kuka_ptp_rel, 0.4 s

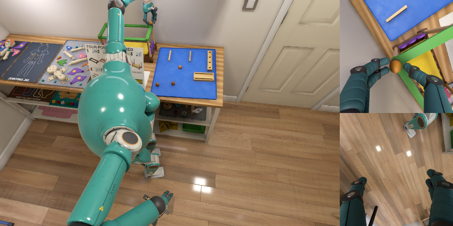R joints 65 134 -113 144 69 -36 -22, 112 -456 64, 1 1 -100, 64 77 1, 126, tips 0 -75 146, 12 74 147, -12 74 147. L joints 11 114 -34 50 -49 82 170, 250 774 248, 1 -1 -100, -80 -61 0, 30, tips 0 24 145, 12 -23 146, -12 -23 147. Torso joints 472. Base. Camera 195 -501 1024, 5 51 -86, 98 -19 -5

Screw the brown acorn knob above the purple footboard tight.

L: PTP_REL {A1 -0.05, A2 0.49, A3 -0.91, A4 0.46, A5 0.92, A6 -0.44, A7 -3.97}
L: GRIP(19.4)
L: SET_thumb({thumb_x 0.0, thumb_y -5.5, thumb_z 0.0})
L: SET_index({index_x 0.0, index_y 5.0, index_z 0.1})
L: SET_middle({middle_x 0.0, middle_y 5.8, middle_z 0.1})
